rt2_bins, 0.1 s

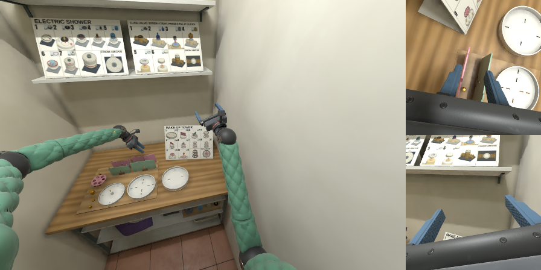R 816 47 1395, 85 48 24, 42 -87 26, 110. L 879 535 1011, 14 -48 -87, -94 -33 3, 41. Base. Camera 152 15 1715, 80 6 -59, 8 -100 0

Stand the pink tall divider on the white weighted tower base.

0 128 128 128 128 128 128 0 132 130 121 137 131 125 171 128 128 128
